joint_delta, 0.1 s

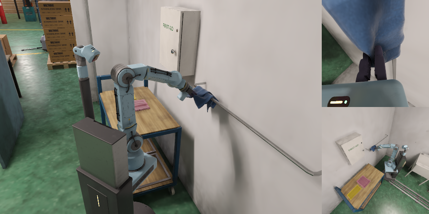R joints 22 -9 -2 121 -35 23 119, 446 -207 1207, 63 -46 -62, 50 -37 78, 8. Torso joints 491. Base. Camera -729 -682 1794, 75 46 -48, 53 -84 3

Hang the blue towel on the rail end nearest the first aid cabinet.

R531509525534462453567492 B500500500
